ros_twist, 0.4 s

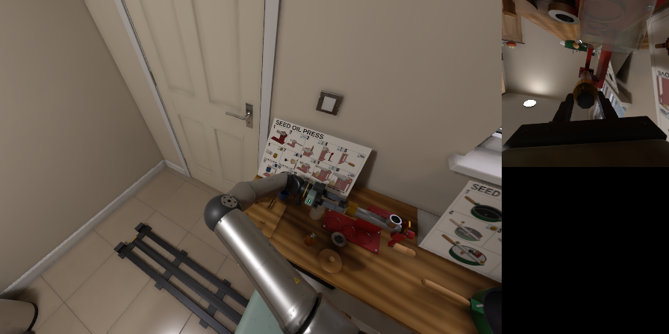R 470 68 970, -2 -100 0, 97 -2 -26, 44. Base. Head 29 49. Camera 0 188 1588, 57 32 -75, 49 -87 0

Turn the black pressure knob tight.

twist: {linear: {x: 0.000, y: 0.001, z: 0.001}, angular: {x: 0.00, y: 0.30, z: 0.00}}
gripper: {position: 0.044}
cmd_vel: {linear: {x: 0.000, y: 0.000}, angular: {z: 0.000}}
head: {pan: 0.00, tilt: 0.00}
